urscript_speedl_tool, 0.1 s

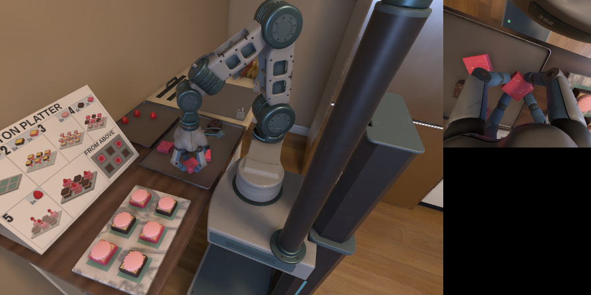R -77 590 590, -1 100 0, -75 -1 -66, 44, tips 0 -31 157, 32 0 157, 0 32 157, -31 0 157. Base. Camera 645, 3 66 75, 100 -5 0

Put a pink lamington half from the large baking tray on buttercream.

speedl(in_tool([0.049, 0.207, -0.057, -0.01, -0.01, -0.27]), a=5)
rq_move(208)
set_thumb([0.000, 0.000, 0.000])
set_index([0.000, 0.000, 0.000])
set_middle([0.000, 0.000, 0.000])
set_ring([0.000, 0.000, 0.000])
set_base([0.000, 0.000, 0.00])
